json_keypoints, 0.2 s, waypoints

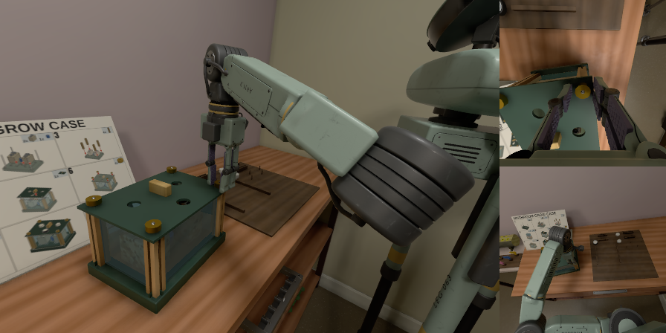R 604 130 176, 0 0 -100, -97 24 0, 34. Base. Camera 401 586 395, 27 -90 -34, -94 -32 11
{"arm": {"points": [604.3, 131.0, 295.8, 630.1, 123.8, 175.7, 577.4, 137.0, 175.9]}, "base": [0.0, 0.0, 0.000]}

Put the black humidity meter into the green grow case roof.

{"arm": {"points": [604.3, 131.0, 300.3, 630.1, 123.8, 180.2, 577.4, 137.0, 180.4]}, "base": [-0.1, 0.1, 0.000]}
